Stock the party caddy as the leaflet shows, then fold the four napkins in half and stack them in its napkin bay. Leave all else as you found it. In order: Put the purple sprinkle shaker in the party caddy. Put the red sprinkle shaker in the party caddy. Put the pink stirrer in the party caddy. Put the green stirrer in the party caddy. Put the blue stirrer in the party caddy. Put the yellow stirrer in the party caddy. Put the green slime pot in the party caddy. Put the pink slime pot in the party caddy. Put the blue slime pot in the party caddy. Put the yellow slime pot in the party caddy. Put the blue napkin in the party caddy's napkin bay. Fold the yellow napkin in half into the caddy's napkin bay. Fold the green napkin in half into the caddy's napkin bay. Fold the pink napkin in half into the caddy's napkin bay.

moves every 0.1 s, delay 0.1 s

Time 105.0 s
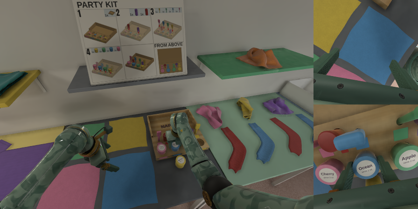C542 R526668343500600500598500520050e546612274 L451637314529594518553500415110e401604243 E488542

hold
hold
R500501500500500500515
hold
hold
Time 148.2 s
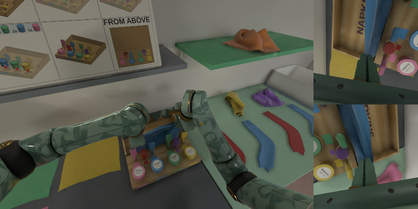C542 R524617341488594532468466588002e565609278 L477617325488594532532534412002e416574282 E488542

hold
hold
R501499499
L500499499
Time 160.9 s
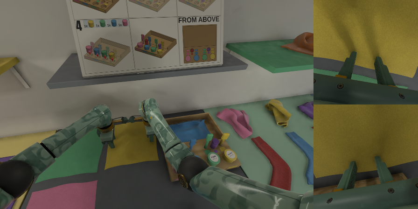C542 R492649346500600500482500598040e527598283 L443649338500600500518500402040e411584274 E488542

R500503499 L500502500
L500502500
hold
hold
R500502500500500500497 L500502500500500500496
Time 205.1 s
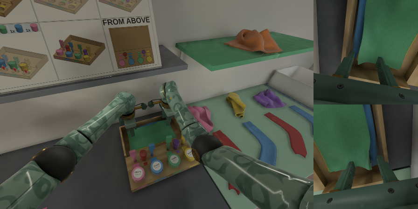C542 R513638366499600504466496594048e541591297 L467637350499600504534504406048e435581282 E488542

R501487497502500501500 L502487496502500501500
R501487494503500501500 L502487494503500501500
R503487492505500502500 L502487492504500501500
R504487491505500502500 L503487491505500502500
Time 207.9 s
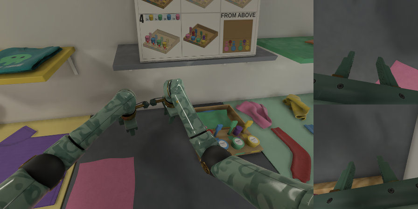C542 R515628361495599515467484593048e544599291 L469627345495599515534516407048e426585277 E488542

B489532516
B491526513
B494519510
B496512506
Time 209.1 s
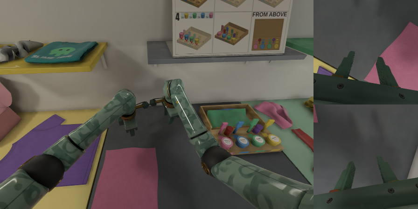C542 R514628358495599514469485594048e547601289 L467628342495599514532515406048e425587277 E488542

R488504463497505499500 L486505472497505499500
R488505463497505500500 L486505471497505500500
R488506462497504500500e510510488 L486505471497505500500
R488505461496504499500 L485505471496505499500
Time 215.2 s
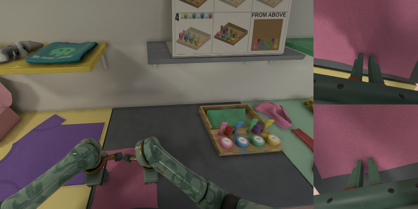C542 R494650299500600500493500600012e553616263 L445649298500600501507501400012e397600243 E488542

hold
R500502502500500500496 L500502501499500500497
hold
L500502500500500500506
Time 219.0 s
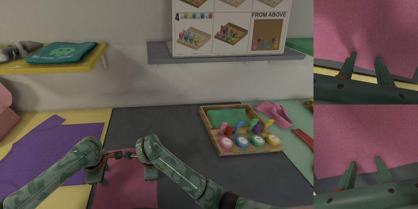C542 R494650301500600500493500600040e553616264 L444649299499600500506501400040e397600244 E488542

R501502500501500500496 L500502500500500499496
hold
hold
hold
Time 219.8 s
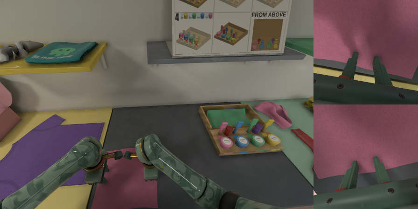C542 R494650301500600499494501600031e553616264 L444649299500600500507500400030e397600244 E488542

L500502500500500500500
R501502501501500500497 L500502499500500500497
hold
hold
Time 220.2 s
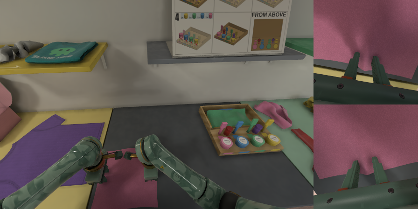C542 R494650301500600500493500600028e553616264 L444649299500600500507501400027e397600244 E488542

R501502501501500500496 L500502500500500500497
hold
hold
R500503502500500500496 L500502500499500500495
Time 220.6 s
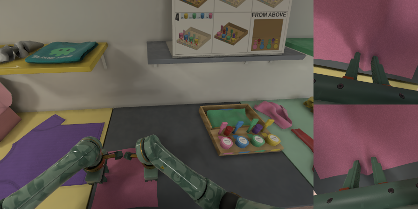C542 R494650301500600500494500600025e553616264 L444649299500600501507501400025e397600244 E488542

hold
R501502502501500500497
hold
hold
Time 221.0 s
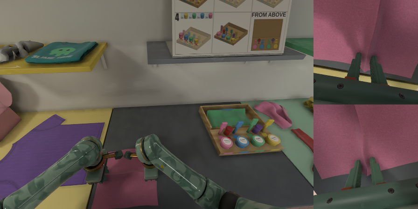C542 R494650301500600500494500600019e553616264 L444649299500600500507500400020e397600245 E488542

R501502501501500500497 L500502499500500500496
hold
hold
R501503501500500500494 L500502499500500500495
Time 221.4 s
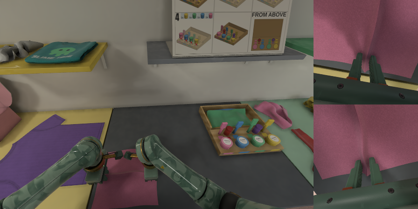C542 R494650301500600500494500600017e553616264 L444649299500600501507501400016e397600244 E488542

hold
L500502500499500500497
R501502501501500500496
L500502500500500500497
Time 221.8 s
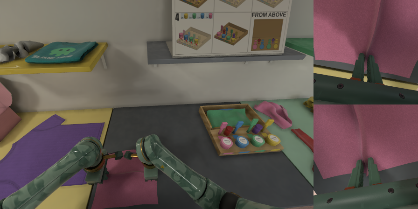C542 R494650301500600499494501600006e553616264 L444649299499600500506500400008e397600245 E488542

hold
L500502500500500499505
R500502501500500499495 L500502500500500499495
hold
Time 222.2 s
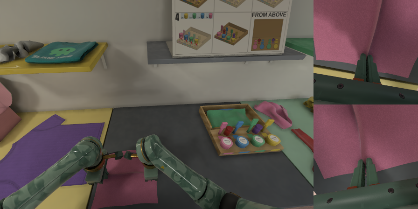C542 R494650301500600500494500600002e553616264 L444649299500600501507501400004e397600244 E488542

hold
hold
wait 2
R501497501502500500500 L500497500
R501492501503500500500 L500492499502500500500
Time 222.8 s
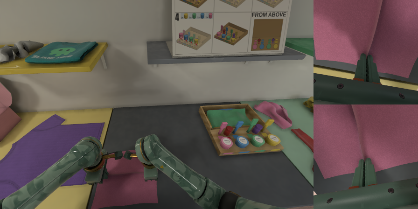C542 R494650301500600500494500600002e553616264 L444649299500600501507501400002e397600244 E488542

R500487499503500501500 L500487500503500501500
R500484499503500501500e507495514 L500484499503500501500
R500484500503499500500e507494517 L500483500503500500500
R500484500503499500500 L500484501503500500500
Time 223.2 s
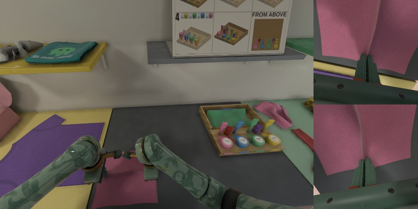C542 R494644301499600505494495600002e556614269 L444643299499600505506505400002e395598244 E488542

R500480500505500500500 L500481500505500500500e496497500
R500477501506500500500 L500478500507500501500e495496499
R500477501507500501500e507487525 L500477501507500501500e494494500
R500477501508500501500e508483528 L500476502507500501500
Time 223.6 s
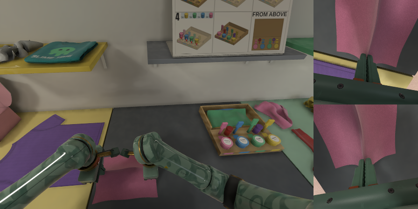C542 R494635301499599514493486599002e559610278 L444634299499599514506514401002e392596244 E488542

R500477502507500501500e507479532 L500477502508500500500
R501478503507500500500e505477532 L501478502508500500500
R503480507507499500500e506480526 L503480506507499501500
R506483513506498501500e508486516 L506484510506498501500
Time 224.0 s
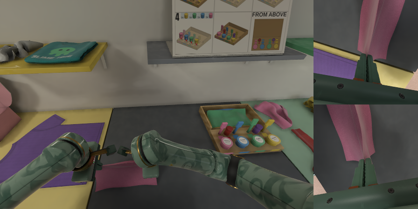C542 R494625302499597526493474596002e562601291 L445624300498597525507525404002e390593246 E488542

R509486521505497501500 L511487515505497501500
R511490527504496501500 L513490519505496501500
R511491529505496501500 L514491521505496501500
R512491530506496501500 L514491521505496501500
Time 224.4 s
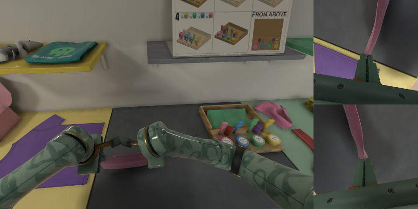C542 R498619312495595532489467594002e567599292 L449619308495594533511533406002e396592254 E488542

R512492529505496501500 L513491520505496501500
R512492529505496501500 L513492520505495501500
R512492528505496501500 L514492520505495501500
R512491529506496501500 L514491520505496501500
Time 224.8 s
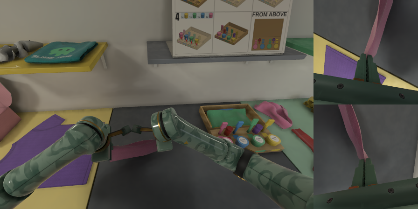C542 R504616325491592538483461590002e570601289 L455615317491592539517540410002e403592262 E488542

R512491528506495500500 L514491520505496501500
R512491528505495500500 L514491521505496501500e520500513
R512491529505496501500e499505494 L514491520505496501500
R512491529505496501500e492510490 L514491520506496501500
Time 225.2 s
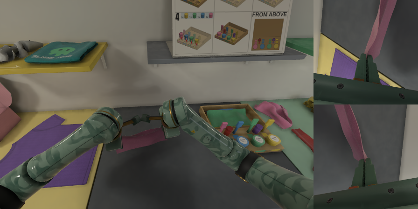C542 R509612338488589544477454586002e572602288 L462612326487589544522546414002e412591269 E488542

R512491528506496501500e487510489 L513491520506496501500
R511491528506496501500e485509491 L513491520505496501500
R510492524505497501500e484507493 L512492517504496501500
R508495518503498500500e486505495 L509494513504497500500
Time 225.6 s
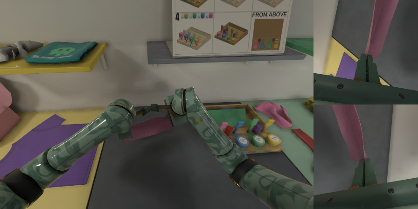C542 R514608351483585549473448581002e566605284 L467608335483585549527552419002e420588274 E488542

R504497510502499500500 L505496507
hold
R500499500
hold
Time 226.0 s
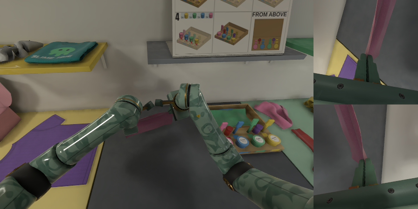C542 R516607355482584551472446579002e563606284 L469607338482584552528555421002e421588275 E488542

hold
hold
hold
hold
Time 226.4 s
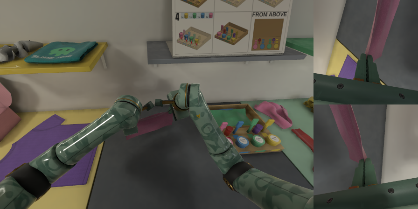C542 R516607355482584551472446579002e563606284 L469607338482584552528555421002e421588275 E488542

L500499500
hold
hold
hold
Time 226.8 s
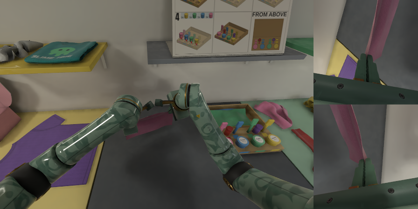C542 R516607355482584551472446579002e563606284 L469607338482584551528555421002e421588275 E488542

hold
hold
hold
hold
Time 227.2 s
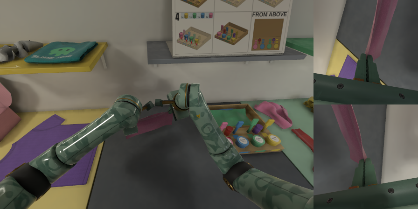C542 R516607355482584551472446579002e563606284 L469607338482584551528555421002e421588275 E488542

hold
hold
hold
B501497499
B503490495
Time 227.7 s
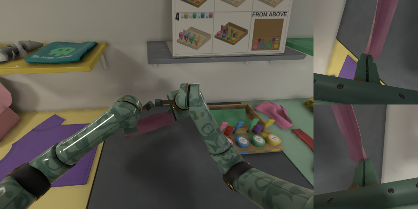C542 R516607355482584551472446579002e564606284 L469607338482584552528555421002e422588275 E488542

B507480490
B510470485
B512460481
B515453478
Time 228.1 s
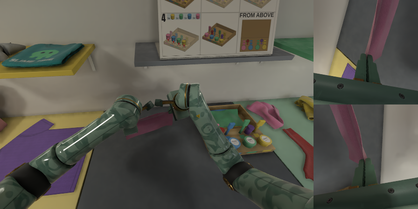C542 R516607355482584551472446579002e564606284 L469607338482584551528554421002e422588275 E488542

B517447475
B518442472
B519438470
B519437470
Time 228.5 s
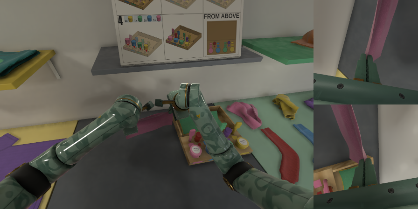C542 R516607355482584551472446579002e564606284 L469607338482584551528554421002e421588275 E488542

B519437470
B518440471
B517444473
B516450476
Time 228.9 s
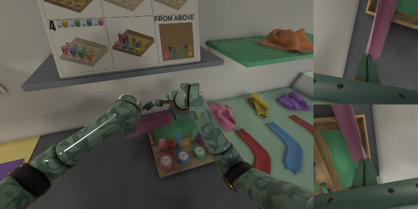C542 R516608355482584551472446579002e563606283 L469607338482584551528555421002e421588275 E488542

B514457480
B511466484
B508476488
B504487493
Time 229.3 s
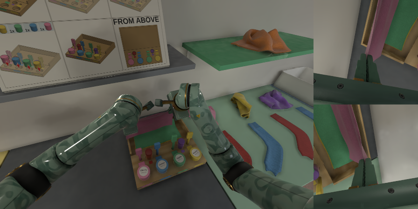C542 R515608355481584551472446579002e563606283 L469607338482584551528555421002e421588275 E488542

hold
hold
hold
hold
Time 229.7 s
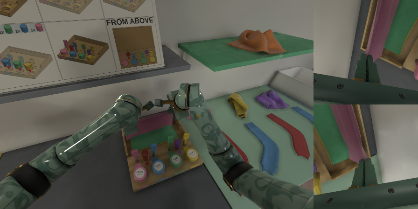C542 R516607355482584551472446579002e564606284 L469607338482584552528555421002e422588275 E488542

hold
hold
hold
hold
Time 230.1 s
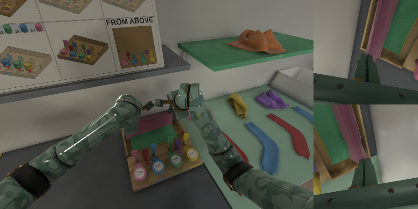C542 R516607355482584551472446579002e563606284 L469607338482584552528555421002e421588275 E488542

hold
hold
R505499494499500500500 L505499494499500500500
R510500489498500499500 L510500489498500499500
R513500486497500499500 L513500487497500499500
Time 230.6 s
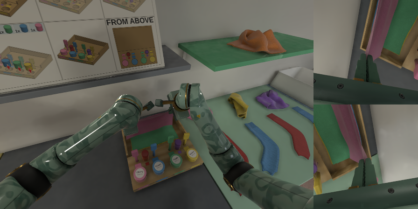C542 R517607353482584550472446580002e566606283 L471607336482584551528554421002e423589275 E488542

R514500485497501499500 L513499487496501499500
R513500487497501499500 L512499488496501499500e506498503
R510500489497500499500 L510500489e502495504
R506500494498500499500 L505500494499500500500
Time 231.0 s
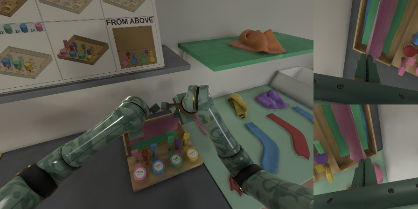C542 R523607347484587547472450582002e572606282 L476607331484587547529549418002e425588276 E488542

hold
R500499500
hold
hold
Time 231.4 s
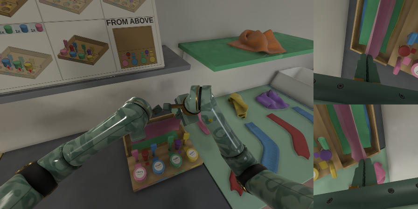C542 R524608346484587546471451583002e573605282 L477607330484587546529549417002e426588276 E488542

hold
hold
hold
R501504496498500499500 L501504496498500500500
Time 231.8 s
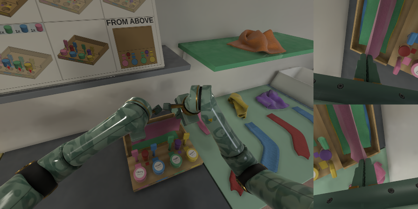C542 R524607346484587546471451582002e573605282 L477607330484587546529549417002e426588276 E488542

R501508492496500498500 L502508492496500499500e495497501
R501511490495500498500 L502511490494500498500e491493503
R501512490494500498500 L502512490494500498500e490492504
R501512491493500498500 L502512491494500498500e493494502
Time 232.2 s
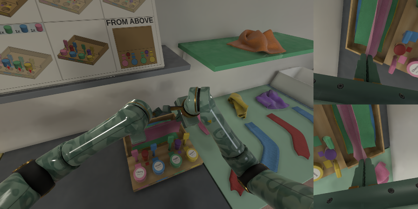C542 R524611343486590541470457585002e575605282 L478611327486590540529543415002e423586277 E488542

R502511493493500498500 L501511492493500497500e495497501
R501509495494500498500 L501508494493500497500e497499500
R500507497494500498500 L501507497494500498500
R500506499494500498500 L501506499494500498500
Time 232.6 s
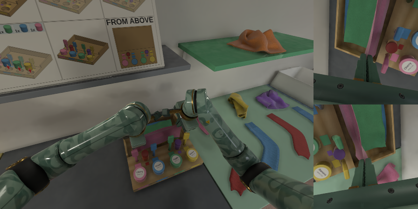C542 R525616340489594532469467589002e576604284 L478615324489594531531533411002e422585277 E488542

R500506499494500498500 L500506499494500498500
R500506501495500498500 L500506501495500498500
R499505503495500498500 L499506503496500498500
R498505503496500499500 L498505504496500498500
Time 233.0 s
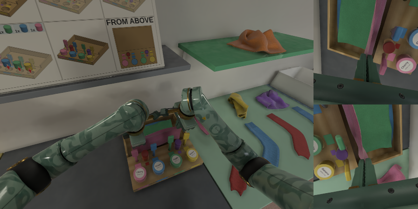C542 R525619341492597523468476592002e575602287 L478618324492597523532524408002e422586277 E488542

R498505504496500499500 L498505505496500498500
R498506506497500499500 L498506506497500499500
R497506507497500499500 L497507507497500499500
R497506508497500499500 L497507507497500499500
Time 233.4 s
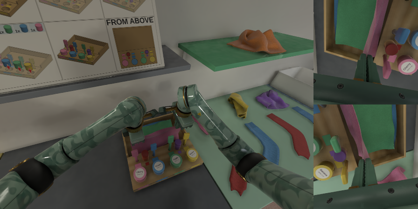C542 R524622343494598517468482593002e572601289 L477621327494598517532518407002e424586277 E488542

R497507508498500499500 L497507508498500499500
R497508509498500499500 L497507508498500499500
R497507509497500499500 L497507508498500499500
R497507509498500499500 L497508509498500499500
